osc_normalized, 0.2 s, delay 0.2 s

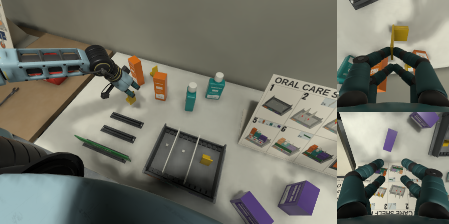R 342 -333 1156, 0 0 -100, 0 100 0, 30, tips 19 -23 131, 19 23 131, -19 23 131, -19 -23 131. L 473 330 971, 36 -12 -93, 32 95 0, 0, tips 18 5 130, 19 -8 131, -19 -3 130, -19 6 130. Base. Head 22 57. Camera 118 26 1484, 51 20 -84, 37 -93 0

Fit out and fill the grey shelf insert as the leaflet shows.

[0.000, 0.000, 0.000, 0.000, 0.000, 0.000, 0.46, 0.000, 0.000, 0.000, 0.000, 0.000, 0.000, 0.000, 0.000, 0.000, 0.000, 0.000, 0.000, -0.120, -0.236, 0.100, 0.004, 0.005, -0.257, 1.00, 0.000, 0.000, 0.000, 0.000, 0.000, 0.000, 0.000, 0.000, 0.000, 0.000, 0.000, 0.000, 0.000, 0.000, 0.000, 0.000, 0.000]
